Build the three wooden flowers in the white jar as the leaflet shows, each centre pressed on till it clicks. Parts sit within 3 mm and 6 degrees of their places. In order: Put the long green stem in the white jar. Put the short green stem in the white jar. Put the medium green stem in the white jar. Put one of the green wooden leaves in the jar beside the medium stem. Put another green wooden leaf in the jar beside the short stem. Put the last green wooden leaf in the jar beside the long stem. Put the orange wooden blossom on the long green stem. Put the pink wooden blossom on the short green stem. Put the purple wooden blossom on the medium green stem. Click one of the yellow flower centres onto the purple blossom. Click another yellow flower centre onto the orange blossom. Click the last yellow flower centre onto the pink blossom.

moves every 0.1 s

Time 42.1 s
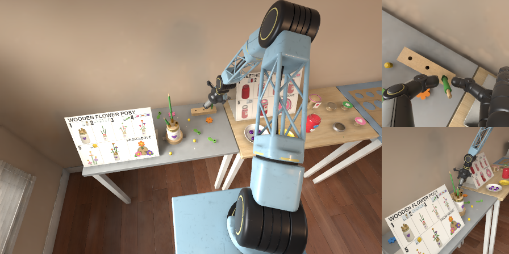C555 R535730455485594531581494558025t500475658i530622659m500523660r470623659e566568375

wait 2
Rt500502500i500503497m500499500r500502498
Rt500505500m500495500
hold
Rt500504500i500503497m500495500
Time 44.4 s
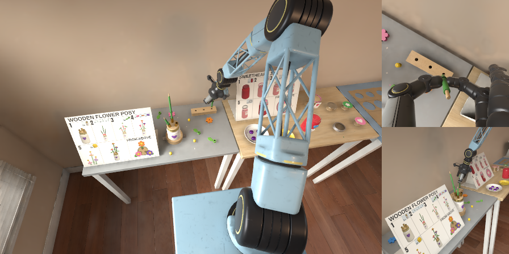C555 R534718454484594531581494558004t500483657i530605672m500511659r470608670e566559369

R485479484501499503500
R479479476501499503500i500495502
R473479469501498504500i500494503r500500499
R470479466501498504500
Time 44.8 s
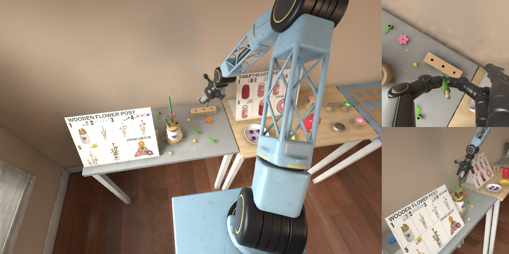C555 R525709444480592533580496560004t500483657i530597675m500511659r470606672e566550362

R469479463501499504500
R467479462501499504500
R466480461501499504500
R467480461501499504500
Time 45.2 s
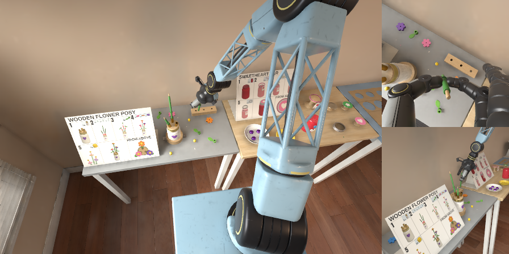C555 R511700427474590535580499561004t500483657i530594677m500511659r470602674e560539353

R467481461501499504500
R466482461501499504500
R467484463501500504500e483482479
R469485466501500504500e483484480
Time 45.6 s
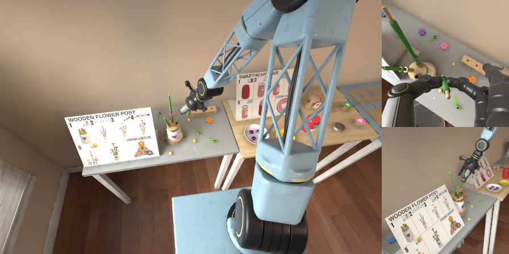C555 R498693413470588537579502561004t500483657i530594677m500511659r470602674e552530343

R473488470501499504500e486487484
R478492475500499503500e489491489
R483497483500499502500e493496494
R489501489500500502500e496500499
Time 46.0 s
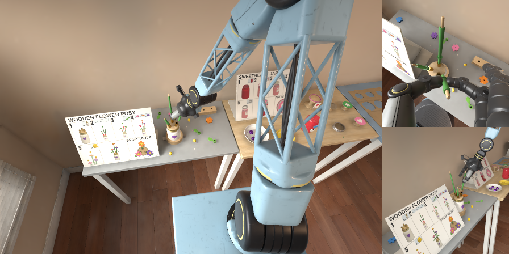C555 R487688400465586538579505562004t500483657i530594677m500511659r470602674e546525337

R494502495
R498502498
R499502499500499500500
hold
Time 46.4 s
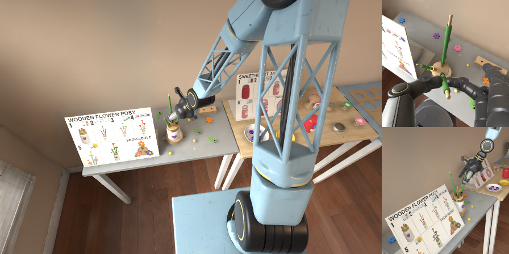C555 R485689398464585538579506561004t500483657i530594677m500511659r470602674e545526337

hold
hold
R500501500
R500502500
R499503500
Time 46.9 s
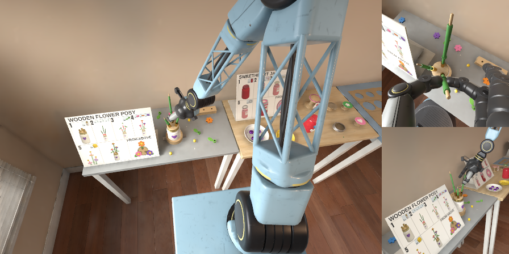C555 R485689398464585538578505562004t500483657i530594677m500511659r470602674e545526338

R499504500
R499504500
R499504500
R499504501
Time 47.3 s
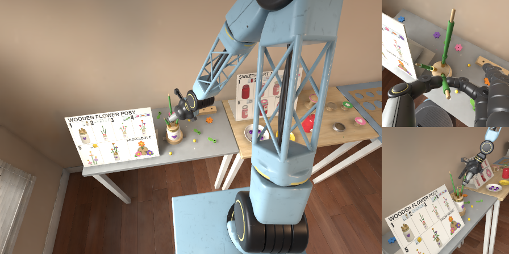C555 R484691398464585538578506562004t500483657i530594677m500511659r470602674e544527340

R499505501
R500505500
R500505500
R499505500
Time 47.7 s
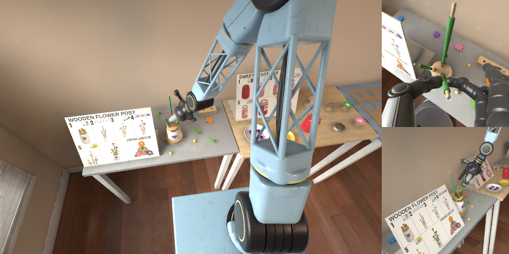C555 R484693398464585538578506562004t500483657i530594677m500511659r470602674e543529342

R498505500
R498505501
R499504501
R500504501
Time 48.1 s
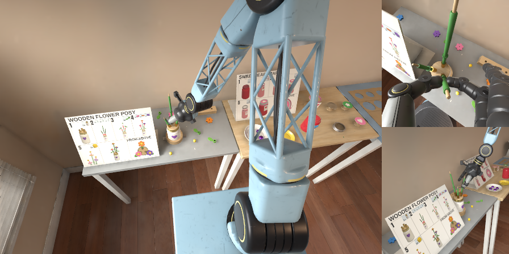C555 R483696399464585538578506562004t500483657i530594677m500511659r470602674e541530344

R500505500
R499505500
R499505500
R499504500
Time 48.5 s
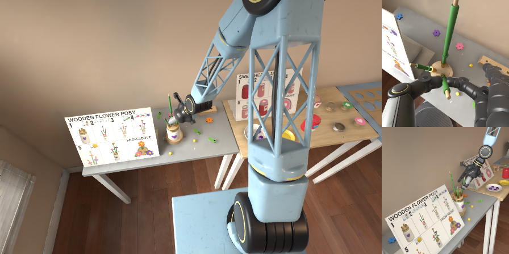C555 R483698399464585538578506562004t500483657i530594677m500511659r470602674e541532345

R500500500
hold
hold
hold
R500500500
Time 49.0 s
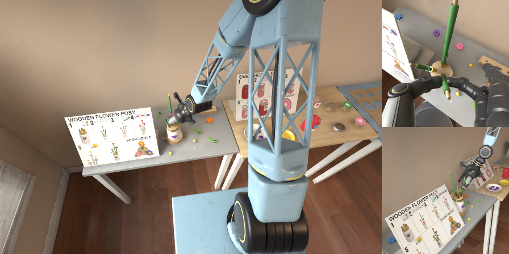C555 R483698399464585538578506562004t500483657i530594677m500511659r470602674e541532345

hold
Rt500505498m500490495r500506497
Rt500502499m500496498r500502499
Rt500499500m500499500r500499500
Rm500501500
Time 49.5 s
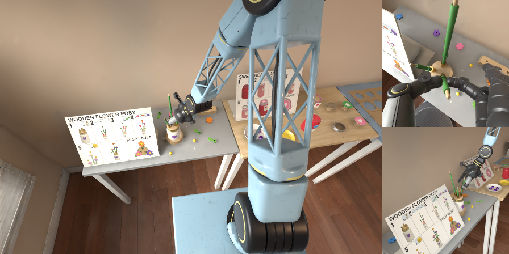C555 R483698399464585538578506562006t500482657i530594677m500512660r470603673e541532345

Rt500499500r500498501
Rm500501500
Rt500498500i500506497m500503500r500505498
Rt500493500i500511494m500508500r500508495
Rt500489501i500517491m500513500r500513491
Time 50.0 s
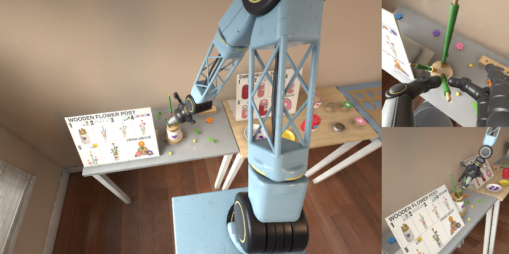C555 R483698399464585538578506562016t500478657i530601673m500517660r470607671e541532345

Ri500516490r500512491
Rt500495500i500516489m500506500r500509493
Rt500499500i500513490
Ri500510492r500505496
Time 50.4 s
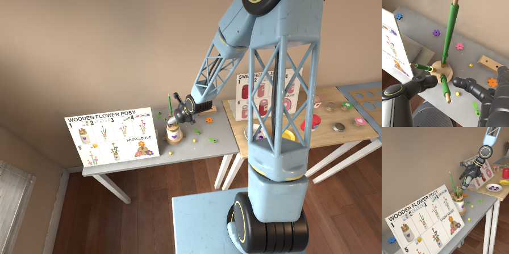C555 R483698399464585538578506562030t500472657i530620661m500525660r470613667e541532345

Rr500506495
hold
R501499498i500502499r500505496
R502498496r500505496
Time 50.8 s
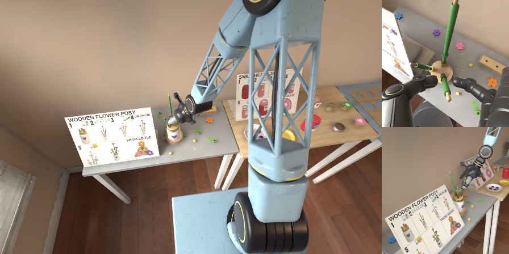C555 R483697398464585538578506562030t500472658i530625657m500525660r470617664e541531345

R504496492r500505496
R507495489r500505496
R510497487499501499500i500502498r500505495
R513501489498502499500
